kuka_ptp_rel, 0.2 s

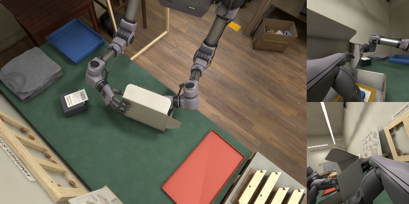R joints 27 7 81 86 -72 -18, 590 -70 173, -16 89 -42, 82 36 45, 79, tips 16 -2 124, 25 92 125, 5 92 125, -15 92 122, -37 89 109. L joints 14 -4 99 63 -83 -28, 498 20 109, -16 -68 -71, -66 61 -44, 96, tips 15 38 106, 29 -132 104, 5 -133 105, -19 -133 101, -45 -125 81. Torso joints 478. Base. Camera 935 187 1047, -41 -14 -90, -39 92 3

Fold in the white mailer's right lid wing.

R: PTP_REL {A1 -0.06, A2 -0.27, A3 0.21, A4 -0.42, A5 -0.09, A6 0.01}
R: GRIP(77.5)
R: SET_thumb({thumb_x -0.5, thumb_y 1.7, thumb_z 1.0})
L: GRIP(95.8)
L: SET_little({little_x -0.1, little_y -0.6, little_z -1.1})
